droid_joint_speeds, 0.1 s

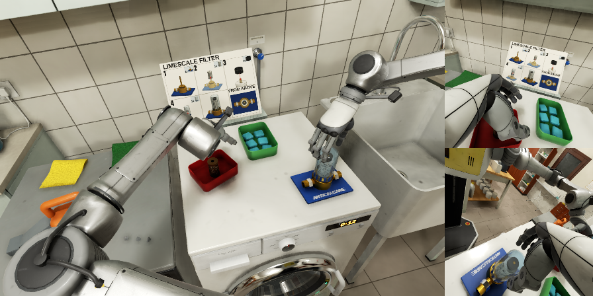R joints 111 41 -114 83 -16 58 88, 564 33 162, 1 0 -100, -51 86 0, 71, tips 11 7 134, 26 94 135, 7 94 135, -12 91 132. L joints 57 88 -48 106 -113 46 -85, 672 331 184, 40 -56 -73, -82 -58 0, 60, tips 12 -13 134, 25 -89 136, 7 -89 135, -11 -89 132. Torso joints 640. Base. Camera 69 350 663, 75 -1 -66, -10 -99 -10

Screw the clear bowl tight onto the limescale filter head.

[0.34, 0.39, 0.13, 0.43, -0.55, 0.17, -0.58, 0.16, -0.014, -0.034, -0.001, -0.004, 0.029, -0.003, -0.002, 0.040, -0.003, 0.000, 0.034, 0.001, 0.01, -0.01, 0.00, 0.00, -0.01, 0.01, 0.01, 0.43, 0.000, 0.000, 0.000, 0.000, 0.000, 0.000, 0.000, 0.000, 0.000, 0.000, 0.000, 0.000, -0.001, 0.000, 0.000, 0.00]
